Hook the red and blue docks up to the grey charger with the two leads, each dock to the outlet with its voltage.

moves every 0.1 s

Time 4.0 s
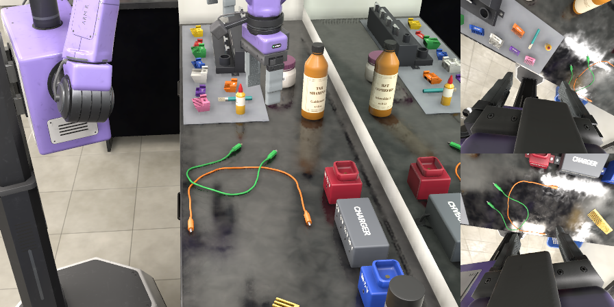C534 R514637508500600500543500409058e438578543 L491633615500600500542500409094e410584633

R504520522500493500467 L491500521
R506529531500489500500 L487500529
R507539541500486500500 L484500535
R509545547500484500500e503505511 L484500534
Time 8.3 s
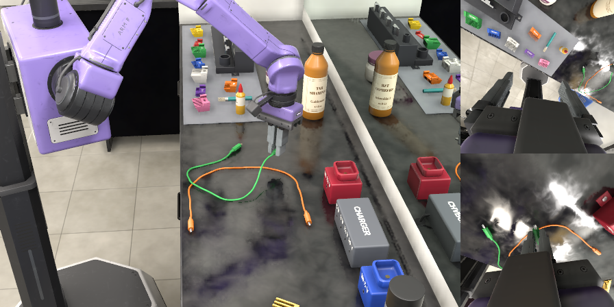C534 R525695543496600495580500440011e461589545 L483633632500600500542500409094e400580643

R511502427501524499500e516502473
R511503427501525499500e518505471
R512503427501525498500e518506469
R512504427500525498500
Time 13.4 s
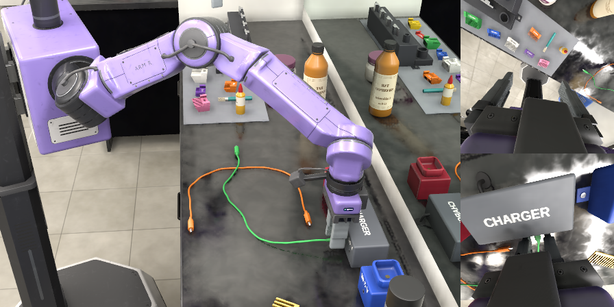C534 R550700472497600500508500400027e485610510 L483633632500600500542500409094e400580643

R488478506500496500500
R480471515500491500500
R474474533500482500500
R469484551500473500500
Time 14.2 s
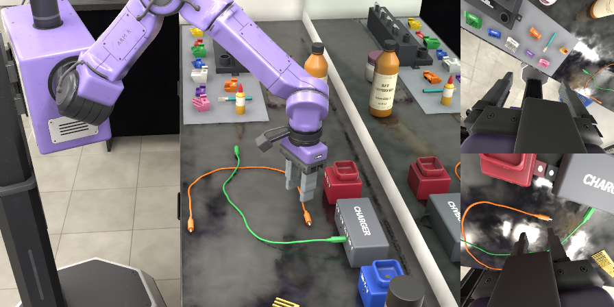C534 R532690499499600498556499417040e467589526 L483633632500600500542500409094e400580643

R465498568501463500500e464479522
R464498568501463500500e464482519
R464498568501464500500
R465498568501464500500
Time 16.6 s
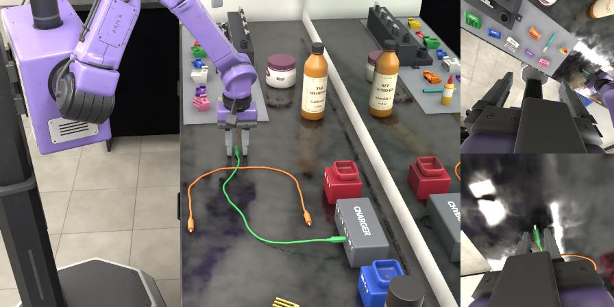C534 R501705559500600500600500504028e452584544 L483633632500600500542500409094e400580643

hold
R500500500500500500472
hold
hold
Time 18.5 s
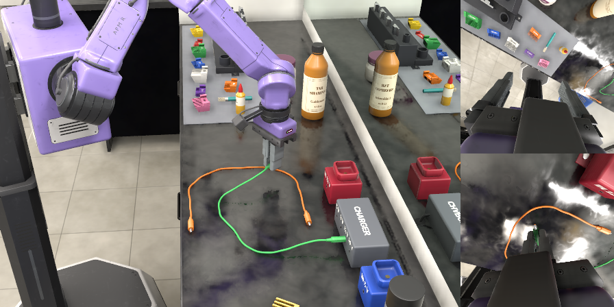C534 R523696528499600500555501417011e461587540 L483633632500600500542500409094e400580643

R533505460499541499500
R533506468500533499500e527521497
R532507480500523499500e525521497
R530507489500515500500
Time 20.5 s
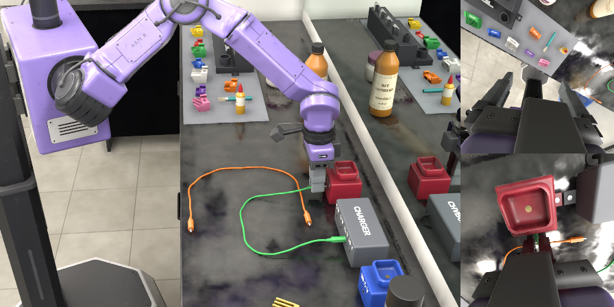C534 R546701515505600500508500400011e477600537 L483633632500600500542500409094e400580643

R509500501
R510500501
R511500501
R510501501
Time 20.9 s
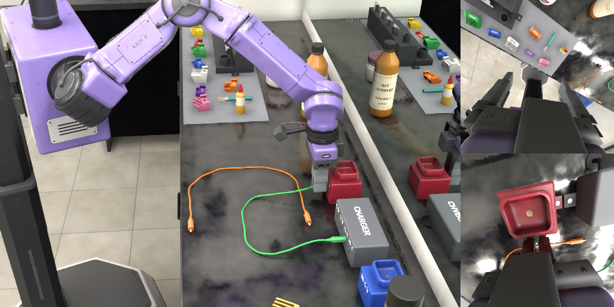C534 R547700515503600500508500400011e478601537 L483633632500600500542500409094e400580643

hold
hold
R508501500
R506501500
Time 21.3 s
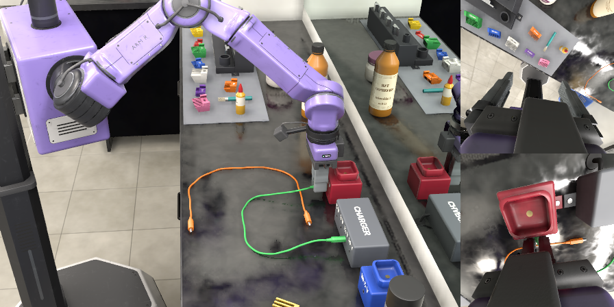C534 R547700515503600500508500400011e478602536 L482633632500600500542500409094e400580643

R504501500
R502501500
R500501500
R498501500
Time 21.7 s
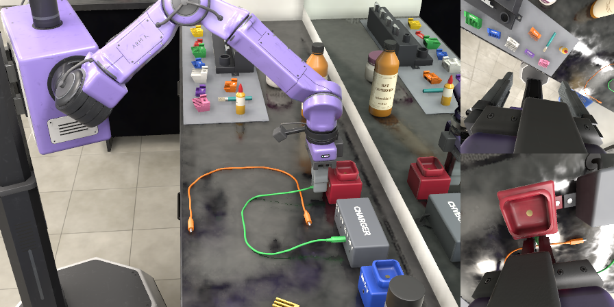C534 R547701515505600500508500400011e477601537 L483633632500600500542500409094e400580643

hold
hold
hold
R500500500500500500500
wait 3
R499500500500500500516
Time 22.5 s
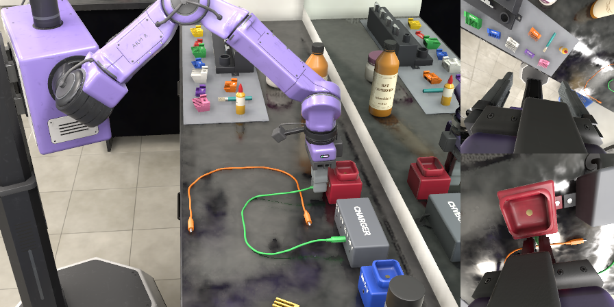C534 R547701515506600500508500400011e477600537 L483633632500600500542500409094e400580643

hold
hold
R500499500
hold
R497495500
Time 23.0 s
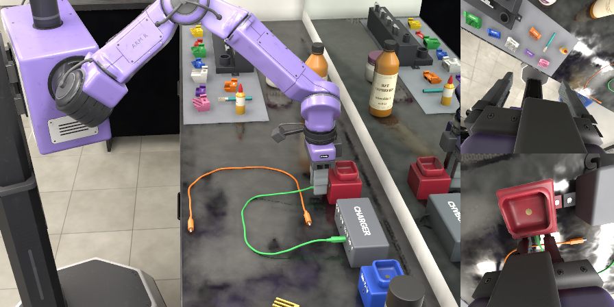C534 R547701515506600500508500400027e477600537 L483633632500600500542500409094e400580643

R493489499
R485479493500501501500
R477472484500504501500
R470475467500510501500
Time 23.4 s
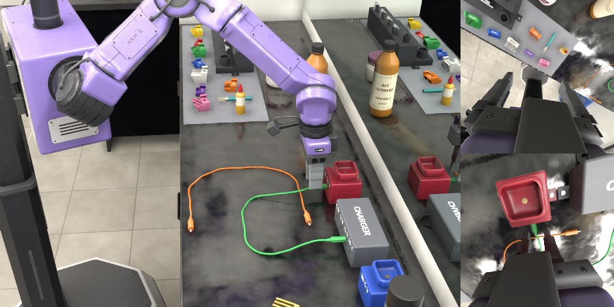C534 R543694513505600500506500400027e472595536 L483633632500600500542500409094e400580643

R467485451501517501500
R470495447501528501500
R477500451501540502500e501500495
R485500463500548502500
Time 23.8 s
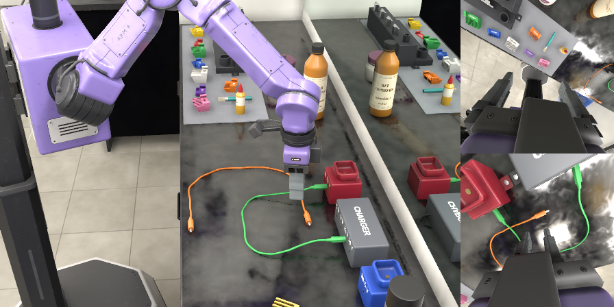C534 R532691496504600500475501403027e468590532 L483633632500600500542500409094e400580643

R490500472500551502500
R495499481500551502500
R498499485501551501513
R504499494501552501500
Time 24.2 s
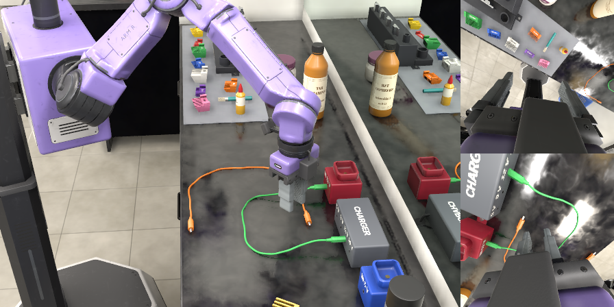C534 R530690488502600499428500431027e472594533 L483633632500600500542500409094e400580643

R510500505501551501500e511514513
R520502521501542501500e511516517
R527505533501530500500e510517518
R523509526501517500500
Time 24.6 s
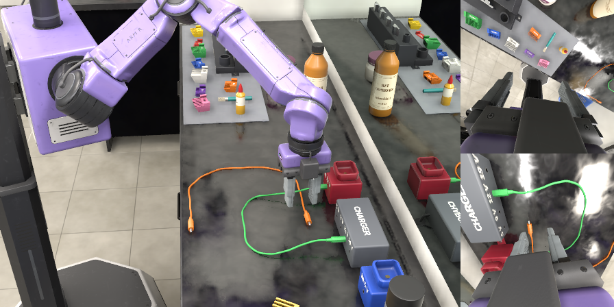C534 R535691493500600500401500485040e475599538 L483633632500600500542500409094e400580643

R513512509
R504510497
R500505495500501499500
hold
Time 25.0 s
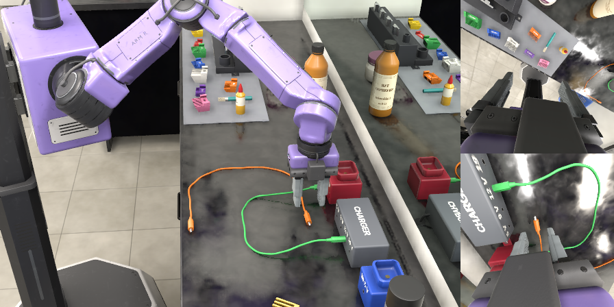C534 R539694495500600500400500492040e478602538 L483633632500600500542500409094e400580643

hold
hold
hold
hold
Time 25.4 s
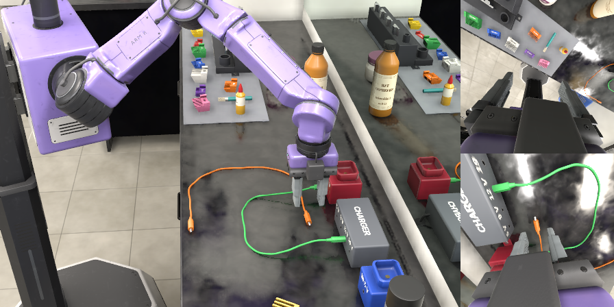C534 R539694495500600500400500493040e478602539 L483633632500600500542500409094e400580643

R500507500500499500488
R500513501
R500521501
R501524500
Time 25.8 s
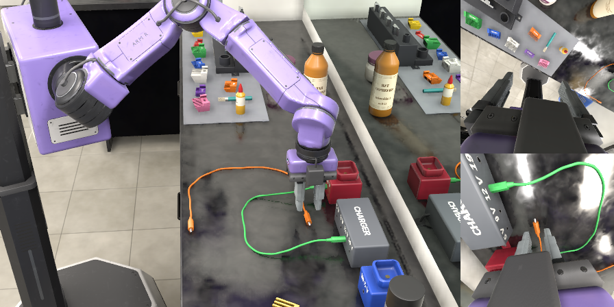C534 R539698495500600500400500492028e479603538 L483633632500600500542500409094e400580643

R500523500
R500519500500499500500
R500511500
hold
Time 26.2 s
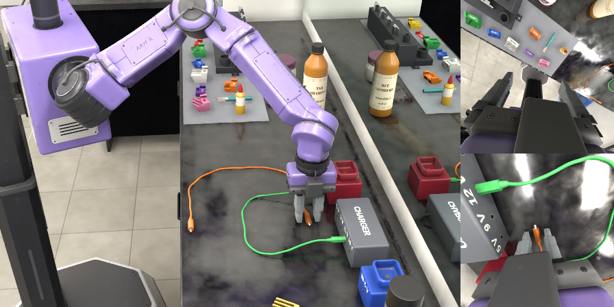C534 R539705495500600500400500491028e481606537 L483633632500600500542500409094e400580643

hold
hold
R500499500500500500472
hold
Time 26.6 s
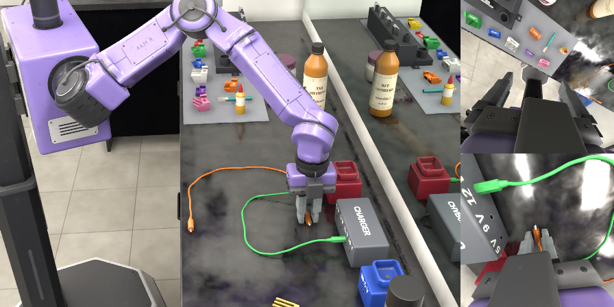C534 R539706495500600500400500491020e481606537 L483633632500600500542500409094e400580643

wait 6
R500500501
hold
hold
hold
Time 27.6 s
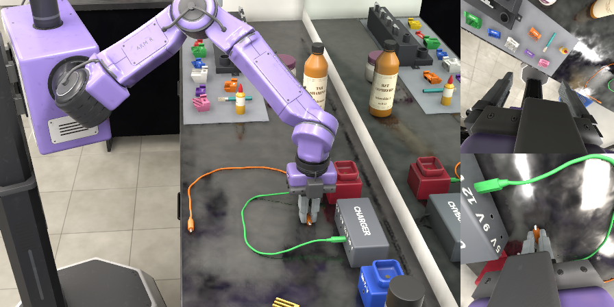C534 R539705495500600500400500491011e481606538 L483633632500600500542500409094e400580643

R501494499
R503489497500497500500
R503483494500487500500e497494496
R502481492500474500500e496492493
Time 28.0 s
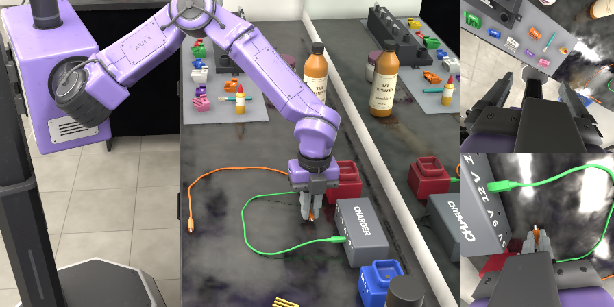C534 R540702494500600500402500482011e481605537 L483633632500600500542500409094e400580643

R499483492500463500500e495489491
R497488493500457500500e494489489
R495495494500454500500e495490488
R494498495500453500500
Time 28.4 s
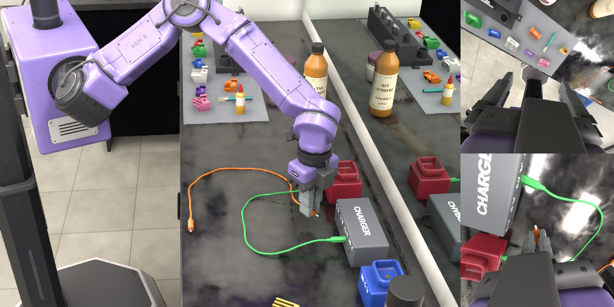C534 R539698491500600500420500441011e479601533 L483633632500600500542500409094e400580643

R494499496500453500500
R496500496500453500500
R499501496500453500500
R503503497500455500500
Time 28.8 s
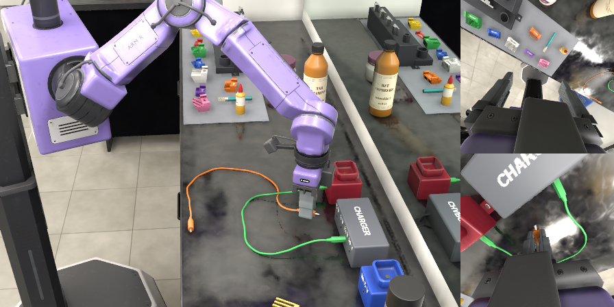C534 R538698490500600500473500404011e477598527 L483633632500600500542500409094e400580643

R510505498500462500500e505504488
R516506499500470500500
R519506500499482500500
R517505501
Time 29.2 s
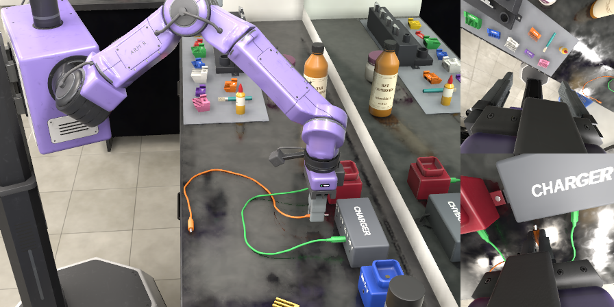C534 R543700489500600500507500400011e479601523 L483633632500600500542500409094e400580643

R511503501
hold
hold
hold
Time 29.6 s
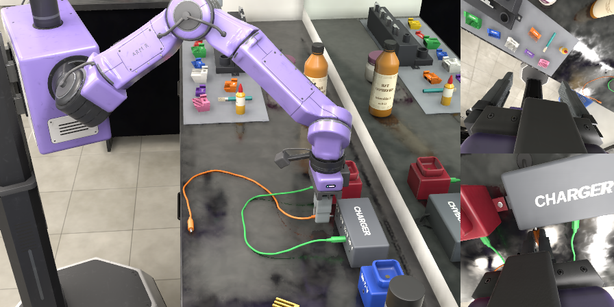C534 R545700489500600500507500400011e481602523 L483633632500600500542500409094e400580643

R500500500500499500500
hold
hold
hold
R501500500
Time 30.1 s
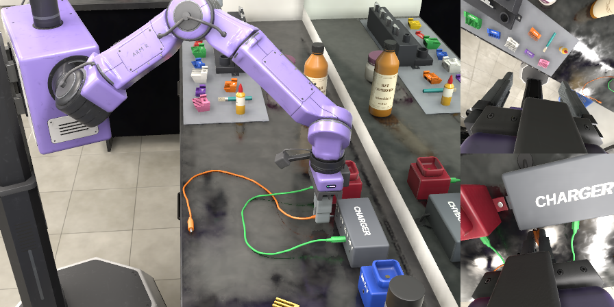C534 R545701489500600500508500400011e481602523 L483633632500600500542500409094e400580643

R504500501
R506500501
R506500501
R506500500
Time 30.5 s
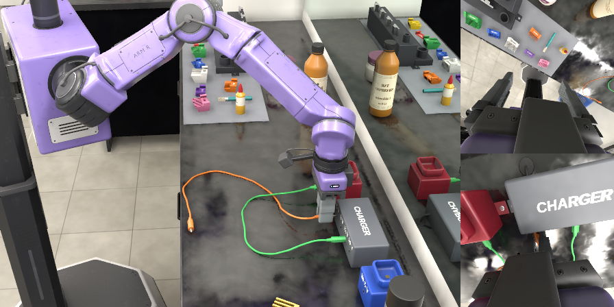C534 R547701490500600500508500400011e482604523 L483633632500600500542500409094e400580643

R506500501
R507500501
R508500501
R510500501
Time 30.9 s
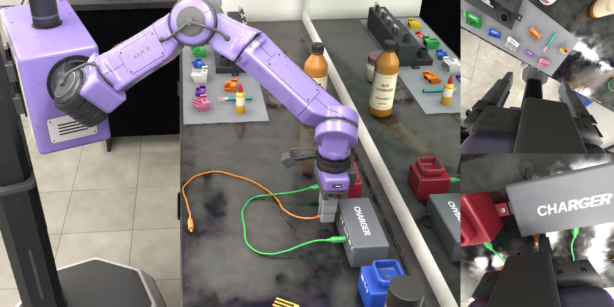C534 R548701490499600500508500400011e483605522 L483633632500600500542500409094e400580643

R511500502
R513500502
R514500502
hold
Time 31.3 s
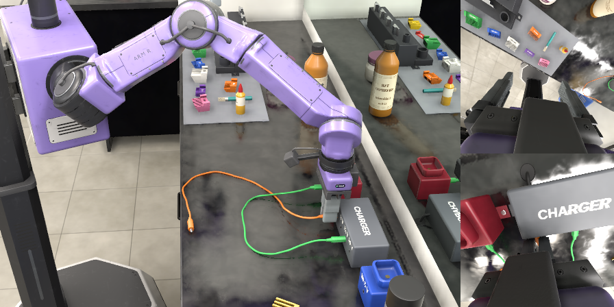C534 R549700490498600500508500400011e484607522 L483632632500600500542500409094e400580643

L503501501
R508500501
R506500501
R504500501
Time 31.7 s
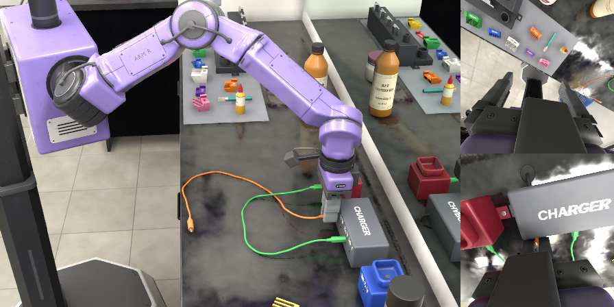C534 R549701490498600500508500400011e484607522 L483632632500600500542500409094e400580643

R502500501
R500500501
R498500501 L502501500
R498500500
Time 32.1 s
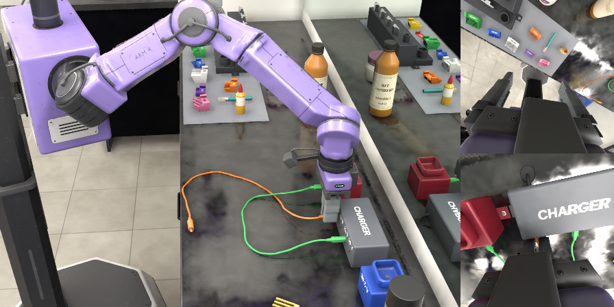C534 R549701490500600499508499400011e483605522 L483633632500600500542500409094e400580643

hold
R498500501
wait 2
R498500501501500501516
hold
